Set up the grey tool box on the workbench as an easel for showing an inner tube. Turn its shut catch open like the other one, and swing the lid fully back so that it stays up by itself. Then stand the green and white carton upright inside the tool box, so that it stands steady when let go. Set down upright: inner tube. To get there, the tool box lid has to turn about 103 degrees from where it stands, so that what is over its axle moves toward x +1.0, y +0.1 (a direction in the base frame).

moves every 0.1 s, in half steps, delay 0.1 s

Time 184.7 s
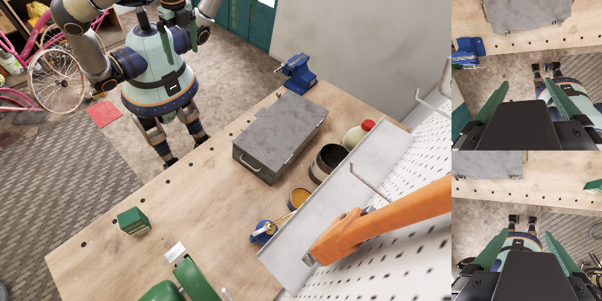C557 R463605402500600500427500431080e398573398 L512606451500600500427500432080e502578515

hold
L503510508500498500500
L507524522497494500500
L513546543497488500500
L520570562497482500500
L526584575494478500500
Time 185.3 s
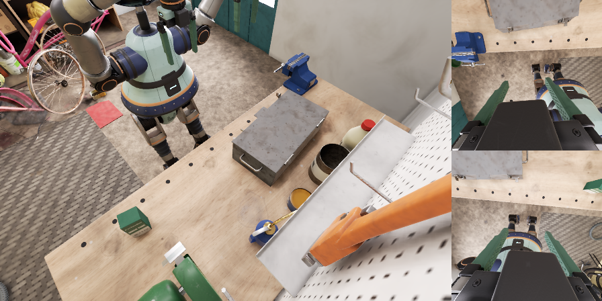C557 R463605402501600500427501431080e398573398 L514614458500600499431500427080e503581522

L528590582494476500500
L526592583494476500500
L526592583494476500500e519610585
L521572565497480500500e508588562
L512544539500488500500e503556534
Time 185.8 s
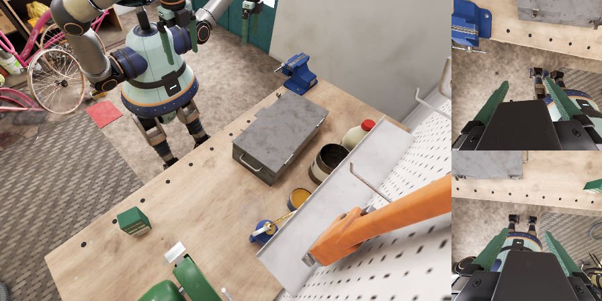C557 R463605402500600500427501431080e398573398 L522638480501600492449494414080e510605547

L507524522500494500500e503534515
L507520519500494500500e508540512
L507522519500494500500
L507522519500494500500
L507522519500494500500e510548506
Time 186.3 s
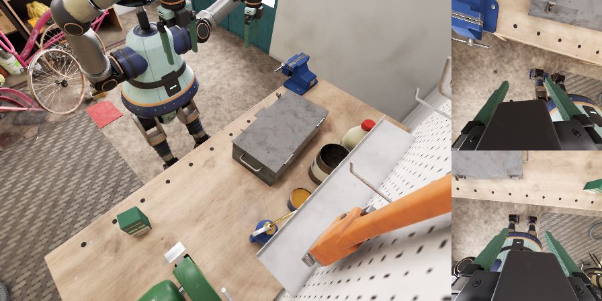C557 R463605403500600500427500431080e398573398 L524645486502600491455493411080e512620553

L507522519500494500500e499534510
L506522518498494499497e489522516
L508526518498492499500e472504526
L511532518497488500500e453484536
L511536518497484500500e443472538
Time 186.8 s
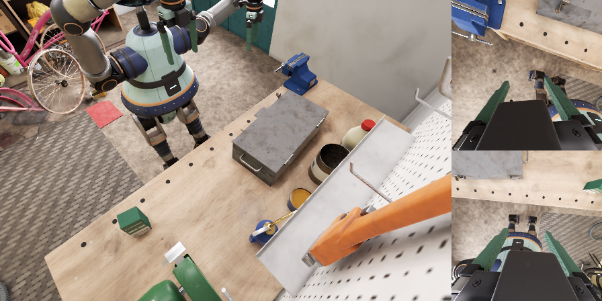C557 R463605402501600500427500431080e398573398 L526652492503599490462492408077e511628557

L513534519497484500500e442468534
L513534519497486500500e444468528
L514538512494480500493e455474519
L527552484490458499500e481484507
L539560452486438498489
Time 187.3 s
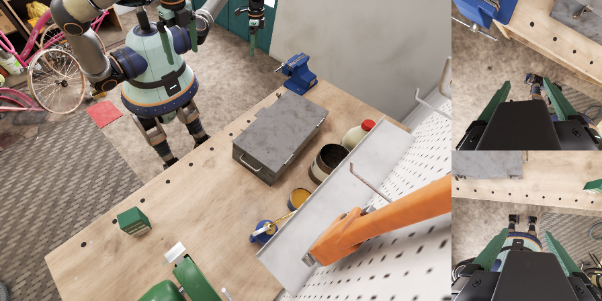C557 R463605402500600500427500431080e398573398 L530662495505599486480488403070e496620565

L539550415484430500500
L533532394484434500490
L526516399486446498500
L520508415487456500500
L518506423490460499492e584626408
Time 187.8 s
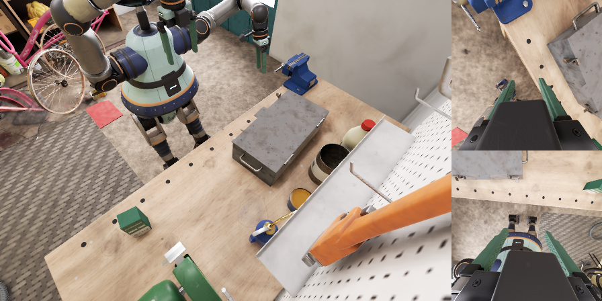C557 R463605402501600500427500431080e398573398 L539672473515597479534475409051e513628555

L520508412489456498500e572608385
L523506393489448498497e561568373
L518506402489452498500e542528396
L513504429491466498500e523504433
L507502464496482499500e511498465
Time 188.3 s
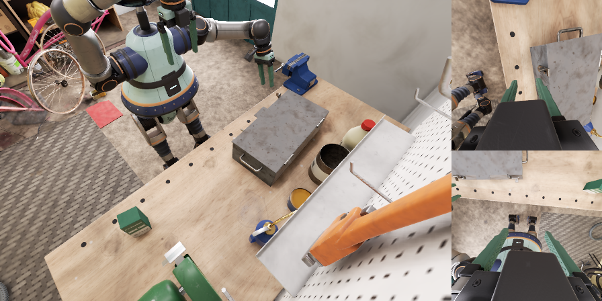C557 R463605402500600500427500431080e398573398 L544674449524594478567467434040e531651526

L503500487497494500500e503498490
hold
hold
hold
hold
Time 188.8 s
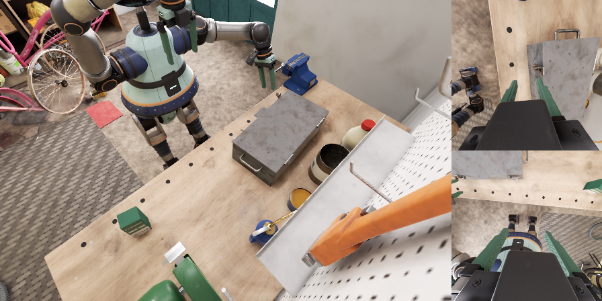C557 R463605402501600500427500431080e398573398 L545674446525594477570466438040e533651522

L506518500
L511534496
L515544495500498500500
L517544496
L519532506
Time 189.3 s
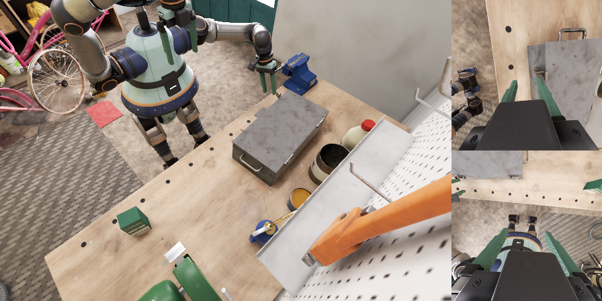C557 R463605402500600500427500431080e398573398 L547682445525594478571466438040e532653523

L521516518
L523512525
L523518525
L520526523
L517530520
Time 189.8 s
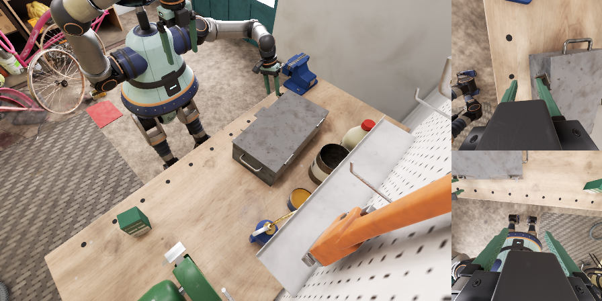C557 R463605402501600500427501431080e398573398 L553687450526594477571466438041e530652530

L511530515
L508530509
L505530504
L503524503
L500514503
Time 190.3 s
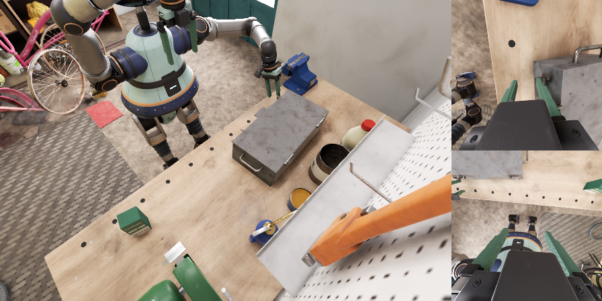C557 R463605402501600500427500431080e398573398 L555695453526594477571466438041e528652535

hold
hold
L489500509
L480490514502498501503
L469472500495496493500
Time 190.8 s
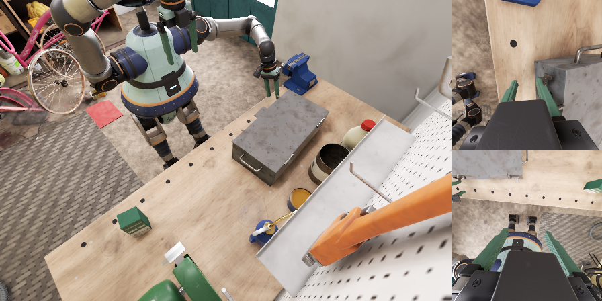C557 R463605402500600500427500431080e398573398 L554695454526594477571465438040e527651536

L461462477487496484507
L459464446482492474500
L460468424479490469505
L459466412475488465500
L459466412473488467505e518550399
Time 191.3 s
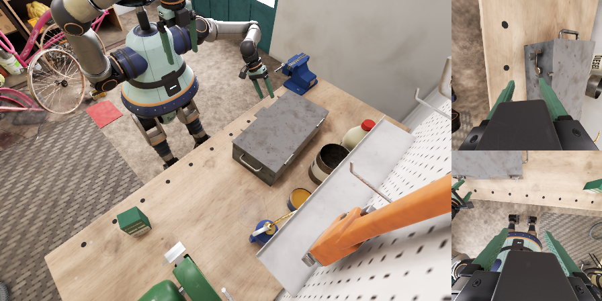C557 R463605402500600500427500431080e398573398 L544686442547582467565443450053e529655531

L459464412473490467500e511544388
L460466418476490466500e504542388
L468472439481492473500e496528410
L478480458486494483500
L491490479
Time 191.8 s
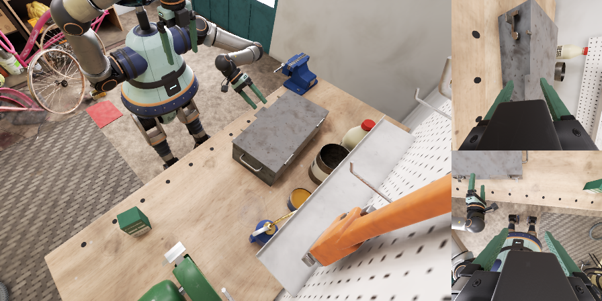C557 R463605402500600500427500431080e398573398 L534678421570558458549418469058e531666503

L498498493497500497503
L500500500
hold
hold
hold
L515508492
